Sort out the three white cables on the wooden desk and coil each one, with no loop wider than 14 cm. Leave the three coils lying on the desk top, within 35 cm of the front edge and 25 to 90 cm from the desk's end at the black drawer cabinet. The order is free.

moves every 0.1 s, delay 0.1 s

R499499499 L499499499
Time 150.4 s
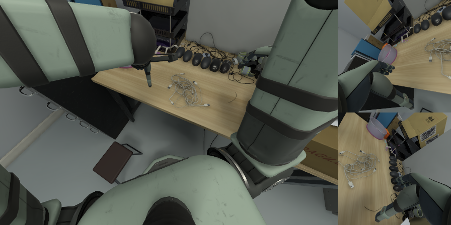C561 R577574335501600500467500594081t513490603i518589604m503590605r489590602e537502284 L476580334500600499534499406081t513510603i518411604m503411605r489410602e448507258

Rm500499500
Ri498500500m500484499r500491501
Ri496500500m500463488r500464495 L500500498
Ri496500500m501452468r502446473
R500499498i497500500m502463463r502455456
Rm502482471r502478459
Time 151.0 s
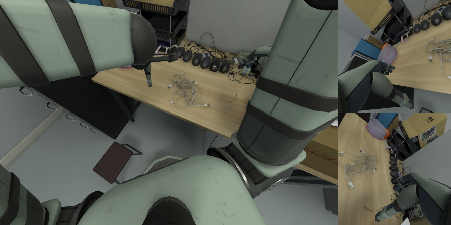C561 R577574335501600500467500594065t513490603i514589604m504546586r490545589e537502283 L476580334500600499534499406081t513510603i518411604m503411605r489410602e448507258

Rm501495487r501496477
Rm500498494
Rm500500496r500500497
Lm500501500
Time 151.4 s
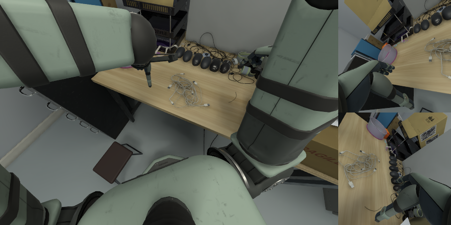C561 R577574335501600500467500594061t513489603i513589604m505536565r492534557e537502283 L476580334500600499534499406081t513510603i518411604m503411605r489410602e448507258

Li498500500m500516499r500509501
Li496500500m500537488r500536496
Li496500500m501548468r502554473
Li497500500m502537463r502546457
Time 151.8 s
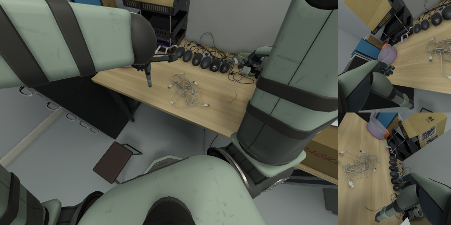C561 R577574335501600500467500594061t513489603i513589604m505537563r491534555e537502283 L476580334500600499534499406074t513510603i515411604m503436600r489432602e448507258

Lm502518471r502523461
Lm501505487r501505479
Lm500502494r500501493
Lm500500496r500499495
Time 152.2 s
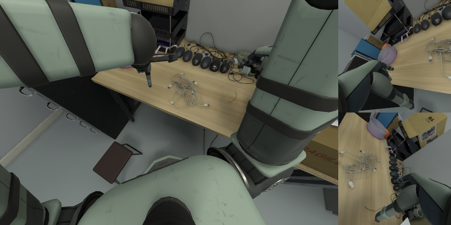C561 R577574335501600500467500594061t513489603i513589604m505537563r491534555e537502283 L476580334500600499534499406061t513510603i513411604m505464566r491467560e448507258

R488507500500496500500t500504501i500497501 L501502501501504500500t500497501i500503501r500499496
R471520502500489500500t500507501i500493501 L503506505503511501500t500493501i500507501
R460529504500484500500t500509499i499490498e492505509 L504509508503516502500t500491499i499510498
R457531504500482500500t500510494i500489493e494505508 L505510509503517502500t500489494i500511493
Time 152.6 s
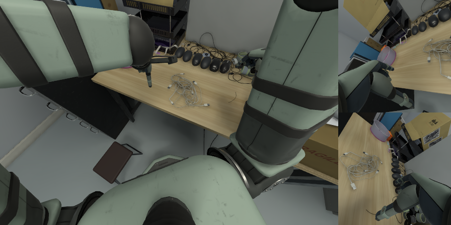C561 R569580336501600500457501590054t513494604i513584605m505537563r491534555e534504286 L477582336498600502523502403054t513506604i513416605m505463563r491466556e445508260

R458530503500482500500t500511489i500490489 L506510508504517502500t500489489i500510489
R458530503500483501500t500511488i500491489 L506510507504517502500t500489488i500509489
R458530503500483501500t500510491i500491493e496508513 L505509507504517502500t500490491i500509493
R458530504501483500500t501510495i501490496e496509513 L504510508503517502500t501490495i501510496
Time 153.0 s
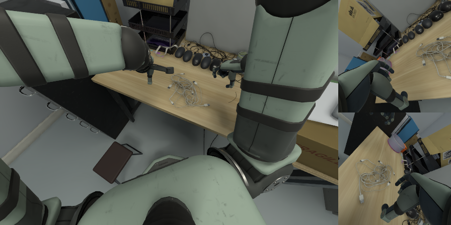C561 R551593338500600499435501576033t513508594i513570594m505537563r491534555e531507291 L480586340496600507498507400033t513492594i513430594m505463563r491466555e442510263

R459529504501483500500t501510498i501490499e490514518 L505509508503517501500t501490498i501509499
R459529504500483500500t501510500i501491500e493514519 L505509508503517501500t500494498i501506498m500500499r500500499
R459528505500486501500t501509500i501495500e494513516 L505510508504517502500t500501500i500501500m500500499r501500500
R461526507500491501500i501495500e488515515 L505510508504517502500t500501500i500501500m500501500r500500501
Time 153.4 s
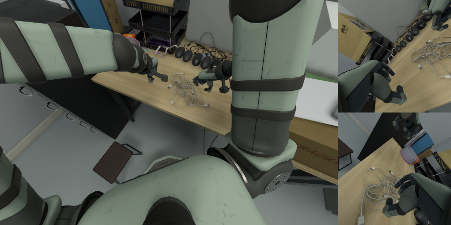C561 R533607341500600500418500557016t514519591i514558592m505537563r491534555e528513298 L483591343496599512473510404018t514482590i514440591m505463562r492466555e437513266

R463525508500495500500t500504500i500496500 L505510507503517502500t500500501m500500501r500500501
R464523509t499497499i500496499 L505509508503517502500t500498500i500501500
R474517507t500502497i502490496m500500498r500500498 L505510508504517502500t500494499i501507498m500500499r500500498
R488507502t500498500i500499500m500500499r501500500 L505510507504518501500t500499500i500500501m500500499r500500499
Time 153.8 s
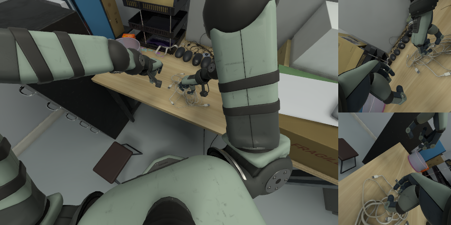C561 R518617345500600499414500551010t514523590i515554591m505537562r491534555e520520302 L485595347497598517449513415018t514482591i514440591m505463563r492466556e434518270

R498500499t501503501m500500501r500500501 L505509507503517502500t500499500i500499501m500500499
Rt501503500i500499500m500500501r500500501 L505509508503517502500m500500501r500500501
Rt501509496i501492496m500500498r500500498 L506510508503517502500
Rt500500499i500501500m499500500r500500499 L505511508504517502500
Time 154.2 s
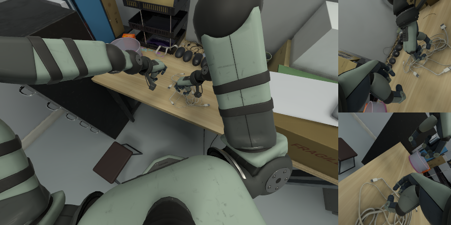C561 R516618345500600500414500552007t515525591i515552591m505537562r492534556e520520302 L488599351499598522431515430016t514481590i514441592m505464562r492466555e432522274

Rt499498501i499504502m500500501r500500501 L505510508504517502500
Rr500500501 L505510508503517501500
Rr500500501 L505510507503517501500
L505510507503517502500
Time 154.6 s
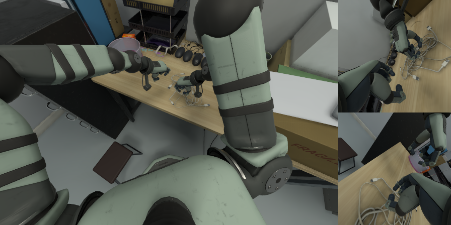C561 R517618345500600500414500552006t514526590i515552591m505537563r492534555e520520302 L490604355503596526415516450016t514481590i514441592m505464563r492466556e431528279

L506509508503517502500
L506510508503517502500
L505510508504517502500
L505510508504517502500
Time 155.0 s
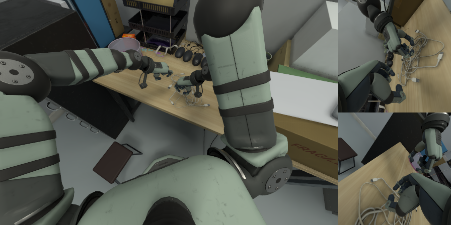C561 R517618345500600500414500552007t514525590i515553592m505537563r492534555e520520302 L493609359508595529404515477016t514481590i514441592m505464563r492466556e434538285

L505510508503517502500
L505510508503517502500
L505510508503517502500
L505510508503516502500
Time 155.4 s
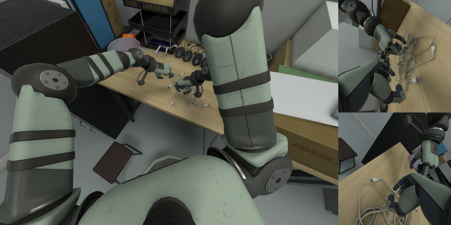C561 R517618345500600500414500552007t514525590i515553592m505537563r492534555e520520302 L496613363514594531401513504016t514481590i514441592m505464563r492466556e439549291

L503507505503512501500
L501503501
hold
L500499498500500500500
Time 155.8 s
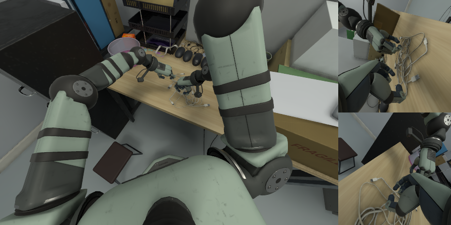C561 R517618345500600500414500552007t514525590i515553592m505537563r492534555e520520302 L497616366517593532402512518016t514481590i514441592m505464563r492466556e442556292

hold
hold
hold
L499499498
R499499498 L499498497
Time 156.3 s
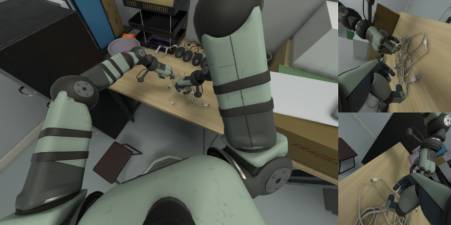C561 R517618345500600500414500552007t514525590i515553592m505537563r492534555e520520302 L497616366517593532402512518016t514481590i514441592m505464563r492466556e442556292

hold
hold
R500499499
hold
R500501500
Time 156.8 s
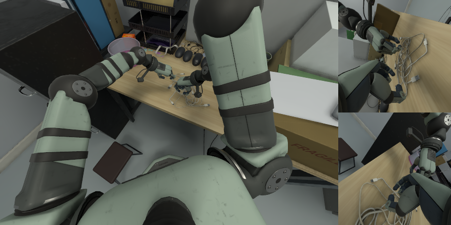C561 R516618345500600500414500552007t514525590i515553592m505537563r492534555e520520302 L497616365517593532402512518016t514481590i514441592m505464563r492466556e442555292

R498510504
R497520507
R496524509
R496522509
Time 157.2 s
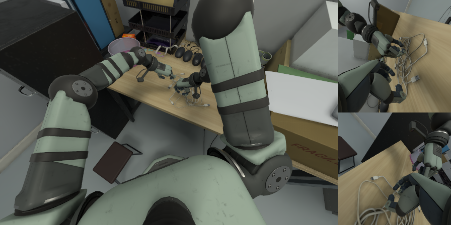C561 R515625348500600500414500552007t514525590i515553592m505537563r492534555e520525307 L497616365517593532402512518016t514481590i514441592m505464563r492466556e442555292

R498512505
R499503500
hold
hold
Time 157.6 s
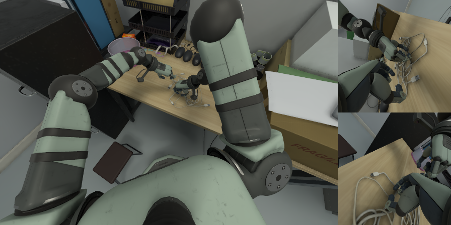C561 R515628350500600500414500552007t514525590i515553592m505537563r492534555e520527309 L497616365517593532402512518016t514481590i514441592m505464563r492466556e442555292

R498506497
R497513495
R498514495
R499510497
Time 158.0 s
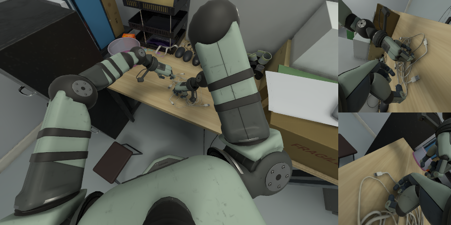C561 R514632349500600500414500552007t514525590i515553592m505537563r492534555e520529310 L497616365517593532402512518016t514481590i514441592m505464563r492466556e442555292

R499505498
hold
R500503498t501500501i500501501
hold
Rt501501501i500500501
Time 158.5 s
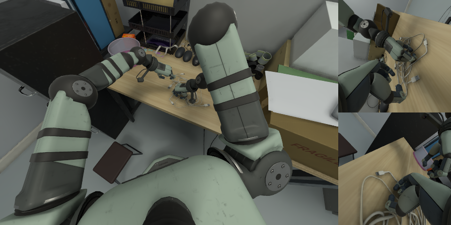C561 R514633349500600500414500552007t514526590i515553591m505537563r492534555e520530312 L497616365517593532402512518016t514481590i514441592m505464563r492466556e442555293

R500501498t500504501i500496501
R500499498
Ri500496501
Rt500503500i500495500
hold
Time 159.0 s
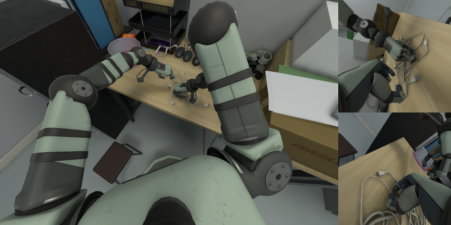C561 R514633349500600500414500552001t514529591i515549592m505537563r492534555e520530311 L497616365517593532402512518016t514481590i514441592m505464563r492466556e442555292

Rt501503500i501495500
Rt501503500i501496500
Rt500504500i500496500 L499499498
R499498496500499500500t500504500i500496499 L500502498
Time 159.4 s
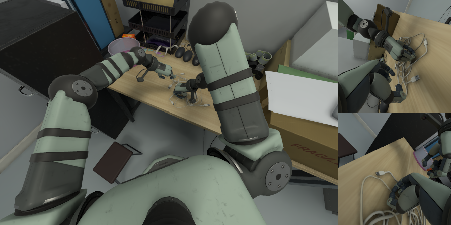C561 R514633348500600500414500552000t514532591i516544592m505537563r492534555e520530311 L497616365517593532402512518016t514481590i514441592m505464563r492466556e442555292

R499495491500498500500t500505500i500496499 L502508499
R499493486500494500500t500505499i501495498 L503512499
R499493483501487500500t501505497i501495497m500500499 L503512499
R499494480501483501500t502511493i502489493m500500497r500500498 L503512499
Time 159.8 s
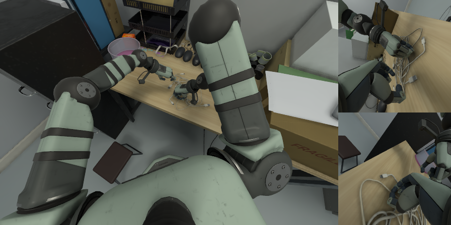C561 R514631344500600500411500546000t514533592i516544593m505537563r492534555e520528310 L498620365517593532402512518016t514481590i514441592m505464563r492466556e442557293

R499496478500482501500t503517488i504484487e501501501 L503513499
R499498482500486500500t503518488i504484487m500500497r500500497 L502513499
Rm500500497 L502513499
Rt503517488r500500498 L502509499
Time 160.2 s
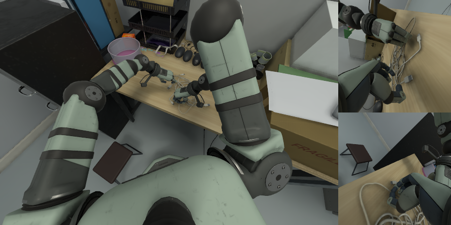C561 R514630337500600501403500525000t514533592i516543592m505537559r492534553e521528310 L499626366517593532402512518016t514481590i514441592m505464563r492466556e444562294

R500499499m500500497r500500498
Rr500500498 L500500498
Rm500500497r500500498
Rr500500498
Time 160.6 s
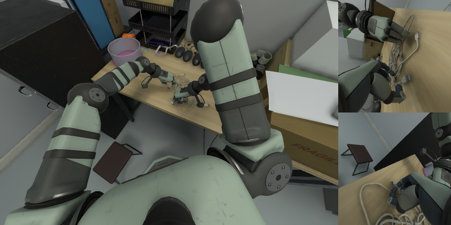C561 R514630337500600500403500525000t514533592i516543592m506537555r492534550e521528310 L500627366517593532402512518016t514481590i514441592m505464563r492466556e445563294

Rm500500498r500500498 L499502497501502501500
Rm500501498r500501498 L499509496504506502500
L499512495504507502500
Rr500501499 L499511496
Rr500501499 L499507498
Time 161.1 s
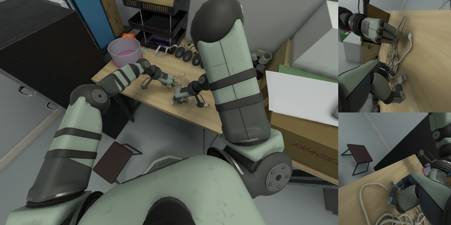C561 R514630337500600500403499525000t514533592i516543592m506538553r492535548e521528310 L499630365517593534403509525016t514481590i514441592m505464563r492466556e445565294

hold
Rr500501499 L499500498
hold
hold
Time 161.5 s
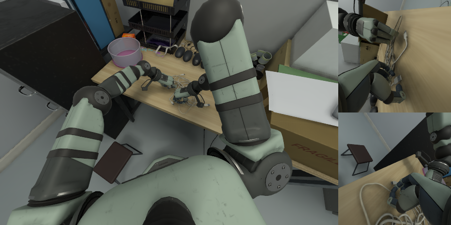C561 R514630337500600500403499525000t514533592i516543592m506538553r492536547e521528310 L499633365517592534404508525016t514481590i514441592m505464563r492466556e445567294

L501502499
L503505499
hold
hold
L500501498
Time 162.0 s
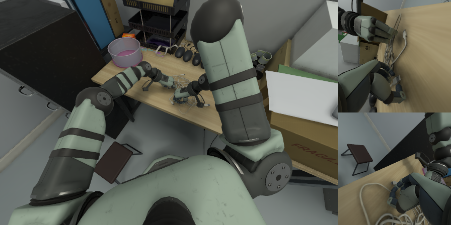C561 R514630337500600500403500525000t514533592i516543592m506538553r492536547e521528310 L500634365517592534404508525016t513480590i514441592m505464563r492466556e446568294

Lt501501501
Lt501499501i500502500
L500500498t501496501i500505500
L500499498
Lt501496500i500505500
Lt501497500i501505500
Li501505500
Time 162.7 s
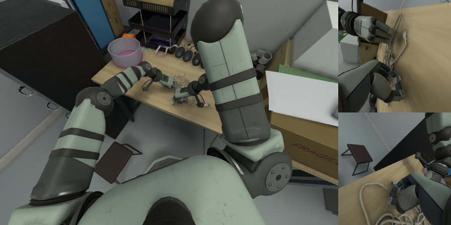C561 R514630337500600500403500525000t514533592i516543592m506538553r492536547e521528310 L500634365517593534404508525010t514477591i514446592m505464563r492466556e446568294

Lt501498500i501506500
R499499498500498500500 Lt501501500i500501499
R501499492500492500500 Lt501498498i501504497m500500499r500500499
R503499485500486500500e509498503 Lt501494497i501507495m500500497r500500497
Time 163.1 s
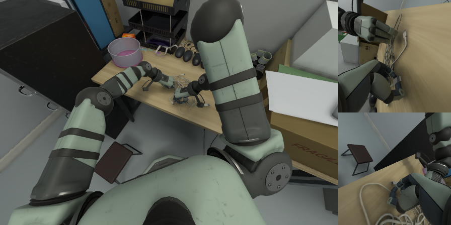C561 R514630337500600500402499522000t514533592i516543592m506538553r492536547e521528310 L500634365517592534404508525008t514476591i515449592m505464563r492466556e446568294

R503499482500483500500e513495503 Lt501493497
R503499482500482500500 Lt501496499i501506498m500500497
R504499482500482500500 Lt500497499i501505498m500500497r500500498
R505499481500483500500 Lr500500498
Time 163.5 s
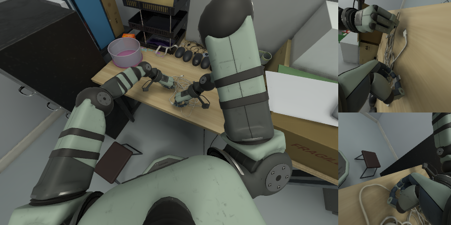C561 R515630329500600500400500497000t514533592i516543592m506538553r492536547e524527311 L500634365517593534404508525006t515475590i515450592m505464559r492466553e446568294

R507498480500483500500 Lm500500497r500500498
R509498479500482500500 Lr500500498
R510498479500482500500e503498500
R512499478500482500500e507496499 Lm500500498r500499498
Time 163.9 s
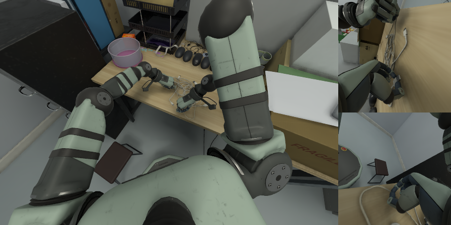C561 R519630321499600500404499471000t514533592i516543592m506538553r492536547e525526310 L500634365517592534404508525006t515475590i515450592m505464556r492466550e446568294

R512499478500482500500e504497498
R512499477500483500500
R512499478500483499500 Lm500499499r500499499
R511499479500483499500
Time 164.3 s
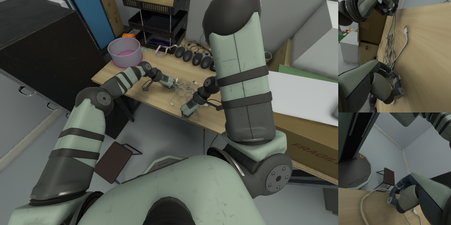C561 R524629312499600500415499448000t514533591i516543592m506538553r492536547e525525309 L500634365517593534404508525006t515475590i515450592m505463555r492465549e446568294

R507499487500489500500
hold
hold
hold
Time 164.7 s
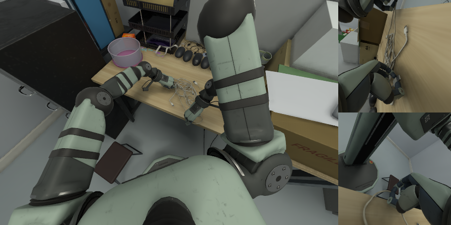C561 R527629308499600500422499437000t514533591i516543592m506538553r492536547e523525309 L500634365517592534404508525006t515475590i515450592m505463554r492464548e446568294

hold
hold
hold
hold
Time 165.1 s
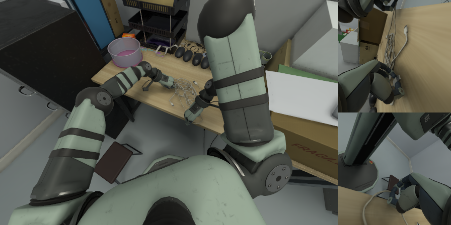C561 R526629308499600500422499437000t514533591i516543592m506538553r492536547e523525309 L500634365517592534404508525006t515475590i515450592m505463554r492464548e446568294

R507498493500494500500
R514496487500488500500
R516495484500485500500
R517496484500485500500
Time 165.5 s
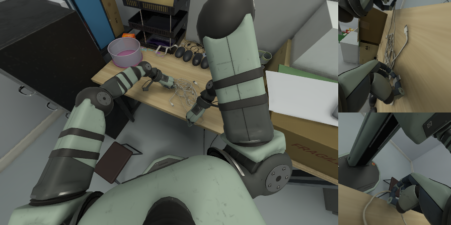C561 R530628305499600500430499429000t514533591i516543592m506538553r492536547e522525308 L500634365517592534404508525006t515475590i515450592m505463554r492464548e446568294

R517496486500486500500
R519496488500488499500
R519495490500491499500
R520495492500493500500
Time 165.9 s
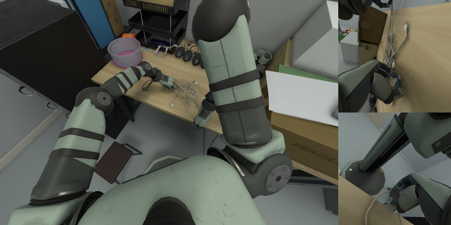C561 R538627300500600500445500417000t514533591i516543592m506538553r492536547e520524307 L500634365517592534404508525006t515475590i515450592m505463554r492464548e446568294

R521494494500493500500
R519495494500494500500e500502503
R512497496
hold
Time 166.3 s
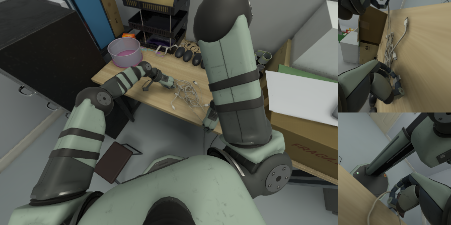C561 R546625297499600500453499412000t514533591i516543592m506538553r492536547e521525308 L500634365517592534404508525006t515475590i515450592m505463554r492464548e446568294

Lt499498499
hold
hold
hold
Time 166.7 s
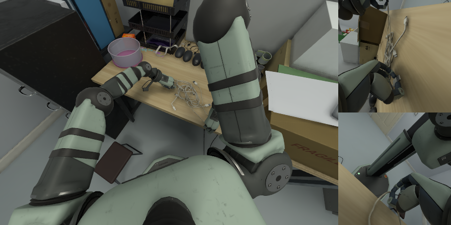C561 R547625297499600499453499412000t514533591i516543592m506538553r492536547e521525308 L500634365517592534404508525006t514475590i515449592m505463554r492464548e446568294

hold
hold
R505498501500499500500 L493499500
R510498503500498500500 L486498502
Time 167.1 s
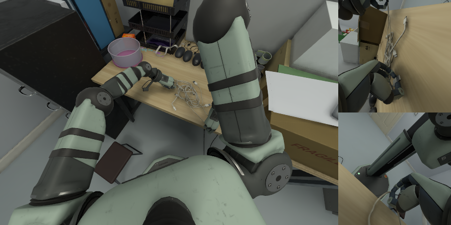C561 R547625297499600499453499412000t514533591i516543592m506538553r492536547e522525308 L500634365517592534404508525006t514475590i515449592m505463554r492464548e446568294

R512498505 L483498502
R512498505501498499500 L484498502
R512498505 L484498502
R511498504500499500500 L484498502
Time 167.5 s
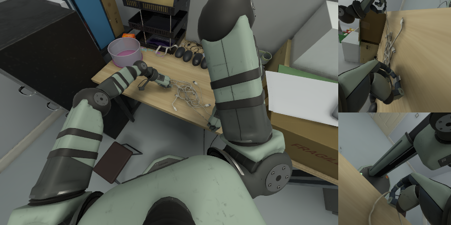C561 R552624300500600500455500411000t514533591i516543592m506538553r492536547e524525309 L493633367517592534404509525006t514475590i515449592m505463554r492464548e443569294

R507498502 L490499500
R503499501500499500500
R500499499 Lt501496499i501506498
hold
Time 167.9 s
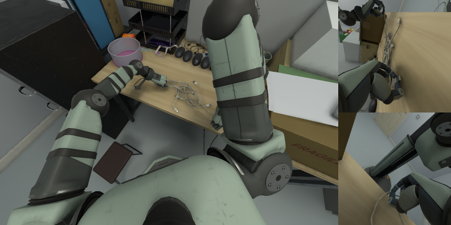C561 R555624301500600499456499410000t514533591i516543592m506538553r492536547e526525310 L490633367517592534404509525006t514475590i515449592m505463554r492464548e442570294

hold
hold
hold
hold
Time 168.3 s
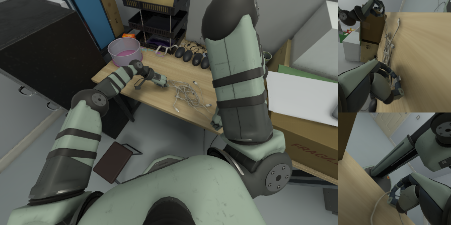C561 R555624301500600499456499410000t514533591i516543592m506538553r492536547e526525310 L490633367517592534404509525006t514475591i515450592m505463554r492464548e442570294

hold
hold
L499500498t500498499i500503498
L499501498t500499500i500501500
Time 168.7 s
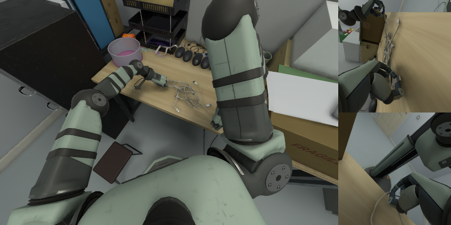C561 R555624301500600499456499410000t514533591i516543592m506538553r492536547e526525310 L490633367517592534404509525006t514475591i515450592m505463554r492464548e442570294

Lt500501500i500499500
hold
Lt500502500i500499500
Lt500502500i500498500
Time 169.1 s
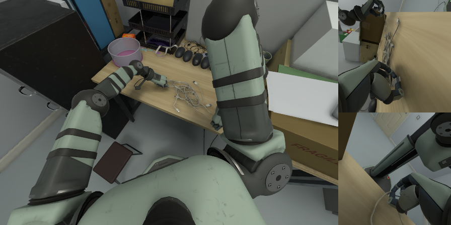C561 R555624301500600499456499410000t514533591i516543592m506538553r492536547e526525310 L490634367517592534404509525008t514476591i515449593m505463554r492464548e442570294

Lt500506500i500495500
Lt500508500i499490499m500501504r500501503
Lt500508500i499493499m500501506r500501505
Lt500506500i499496499m500501506
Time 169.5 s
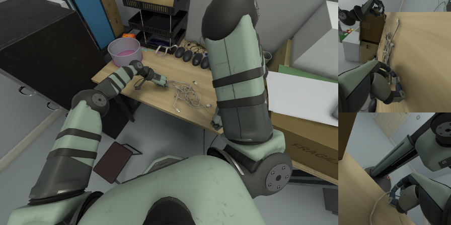C561 R555624301500600499456499410000t514533591i516543592m506538553r492536547e526525310 L490634367517592534404509525017t513482590i515442592m505463556r492465549e442570294

Lm500500505r500501504
Lr500501503
Lt501500500
L500497498
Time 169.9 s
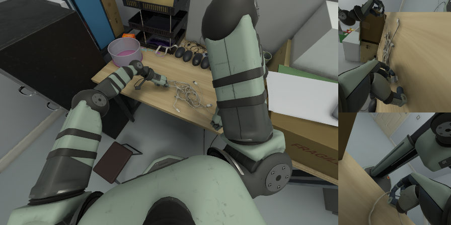C561 R555624301500600499456499410000t514533591i516543592m506538553r492536547e526525310 L490634367517592534404508525022t513486590i514440591m505464562r492466554e442570294

L500486494t501499500
L500476491500499500500t500497500
L501476489496493499500t500496500
L503482489492487498500t500496500
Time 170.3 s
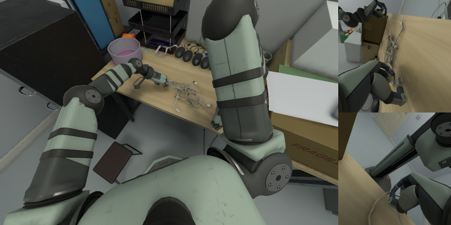C561 R555624301500600499456499410000t514533591i516543592m506538553r492536547e526525310 L490627365516593534403509523020t514484590i514440591m505464562r492466555e439560293

L505485490491485498500
L506487490491484498500e493481495
L507488490491484498500
L506490490491484498500
